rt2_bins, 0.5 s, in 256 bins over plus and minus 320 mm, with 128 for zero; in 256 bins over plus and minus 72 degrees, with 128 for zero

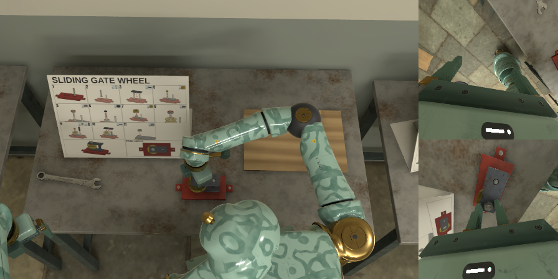R 434 22 929, 0 0 -100, -99 -15 0, 27. L 319 486 1142, 0 0 -100, 23 -97 0, 110. Base. Camera -62 150 2222, 42 -14 -90, -33 -95 0

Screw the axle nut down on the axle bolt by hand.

0 128 128 128 128 127 231 192 128 128 128 128 128 128 0 128 128 128
